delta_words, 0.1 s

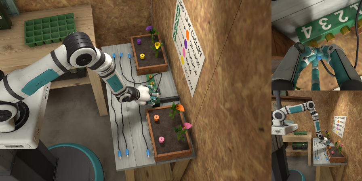R 78 1253 766, 65 67 34, 58 -74 35, 12, tips 0 -11 141, 9 -2 141, 12 9 143, -13 9 143, -9 -2 141. Base. Camera 1342, -2 84 54, 100 2 0

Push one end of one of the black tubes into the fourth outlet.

R down 8 tipaway 0 close 12t500508494i485504489m484485486r517486486l515504489 B500500500
